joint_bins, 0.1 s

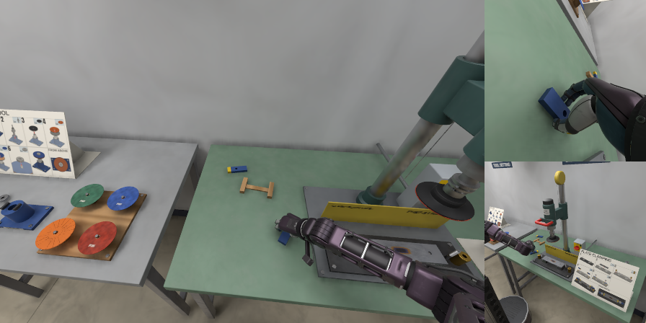R joints 22 53 -56 101 33 -34 -5, 450 -197 2, 24 -19 -95, 62 78 0, 34, tips 13 18 104, 20 65 105, 6 63 105, -8 34 55, -18 33 50. Torso joints 804. Base. Camera 132 -9 668, 72 -6 -69, -8 -100 0

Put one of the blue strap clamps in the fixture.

128 128 128 128 128 128 128 81 128 129 128 128 128 128 128 128 128 128 128 128 128 128 128 128 128 128 128
